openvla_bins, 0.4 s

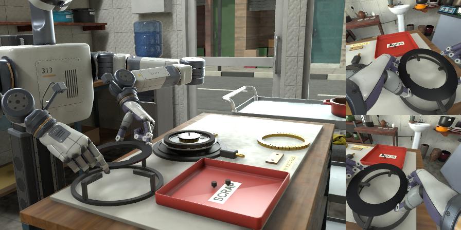R -198 122 864, 36 72 59, 77 12 -62, 59, tips 11 -3 124, 11 99 124, 6 44 72, -10 40 65, -21 40 58. L -115 89 990, -22 94 -26, -90 -9 44, 58, tips 13 3 124, 12 -97 124, 6 -43 73, -10 -40 65, -21 -39 58. Base. Camera 406, -3 -97 -23

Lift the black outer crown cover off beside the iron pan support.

127 142 130 128 128 128 116 128 128 128 128 128 128 128 128 128 128 128 128 128 128 128 127 142 130 128 128 128 145 128 128 128 128 128 128 128 128 128 128 128 128 128 128 128 128 128 128
